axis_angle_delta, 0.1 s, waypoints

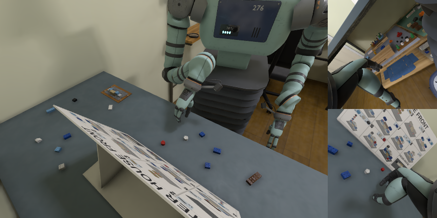R 367 -119 844, 0 -1 -100, 92 -40 1, 15, tips 13 20 104, 13 59 105, 6 36 62. L 174 251 640, 0 0 -100, -100 0 0, 81, tips 13 10 103, 18 -89 104, 3 -90 105. Base. Camera 777 -3 1286, -66 -31 -68, -40 92 -4

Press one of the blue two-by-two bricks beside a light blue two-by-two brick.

right position: 1.2 6.0 0.1; rotation: 0.27 0.00 0.96 1.5; gripper: 1.5; thumb: 0.0 0.0 0.0; index: 0.0 0.0 0.0; middle: 0.0 0.0 0.0
left position: -0.1 -0.1 0.1; rotation: -0.05 -0.99 0.14 0.2
base: 0.0 0.0 0.0
